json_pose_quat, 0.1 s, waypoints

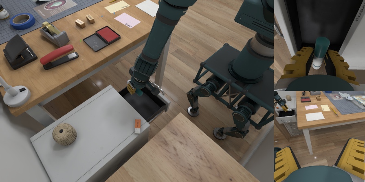R 536 -112 932, 24 85 -46, 97 -18 18, 87. L 297 638 648, 26 4 -97, 6 100 6, 22. Camera -29 908 1260, 42 -36 -83, -66 -75 -1
{"right": {"position": [0.536, -0.112, 0.932], "rotation": [0.270, -0.628, -0.581, -0.443], "gripper": 0.087}, "left": {"position": [0.297, 0.638, 0.648], "rotation": [0.128, 0.036, 0.991, 0.027], "gripper": 0.022}}

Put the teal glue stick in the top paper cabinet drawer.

{"left": {"position": [0.299, 0.633, 0.603], "rotation": [0.157, 0.001, 0.988, 0.000], "gripper": 0.017}}
